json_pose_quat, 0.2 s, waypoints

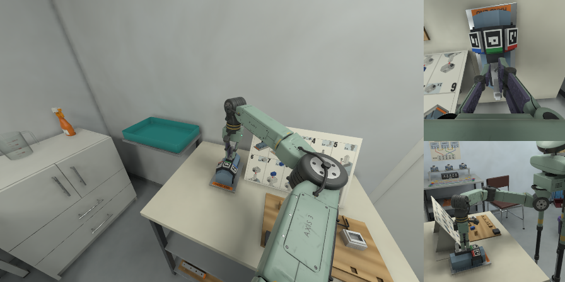R 799 151 929, 0 0 -100, 12 99 0, 15. Base. Camera 239 33 1360, 79 31 -53, 37 -93 0
{"arm": {"position": [0.799, 0.151, 0.929], "rotation": [0.001, 0.060, 0.998, -0.001], "gripper": 0.015}, "base": [0.000, 0.000, 0.000]}

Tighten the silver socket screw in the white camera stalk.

{"arm": {"position": [0.804, 0.151, 0.928], "rotation": [0.001, -0.131, 0.991, -0.001]}}
